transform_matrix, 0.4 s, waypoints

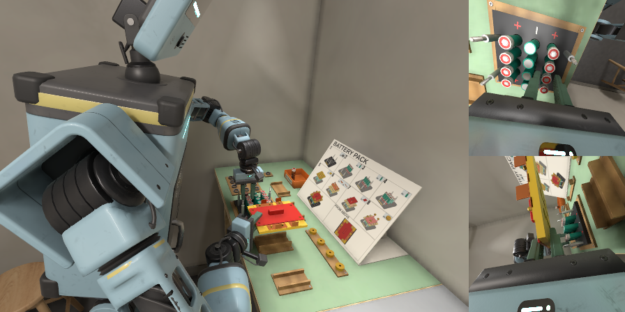R 310 85 128, 60 80 -1, -1 -1 -100, 13. L 306 300 73, 0 0 -100, -99 -13 0, 27. Base. Camera 183 -563 633, 7 91 -40, 100 -8 0
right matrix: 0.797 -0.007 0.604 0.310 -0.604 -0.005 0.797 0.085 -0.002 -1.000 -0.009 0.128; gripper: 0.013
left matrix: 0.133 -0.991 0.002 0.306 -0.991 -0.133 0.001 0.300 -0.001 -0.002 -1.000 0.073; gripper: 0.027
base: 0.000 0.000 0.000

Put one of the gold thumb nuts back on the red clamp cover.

right matrix: 0.797 0.000 0.604 0.310 -0.604 -0.005 0.797 0.085 0.003 -1.000 -0.004 0.130; gripper: 0.000
left matrix: 0.021 -1.000 -0.003 0.337 -1.000 -0.021 -0.003 0.299 0.003 0.003 -1.000 0.120; gripper: 0.030
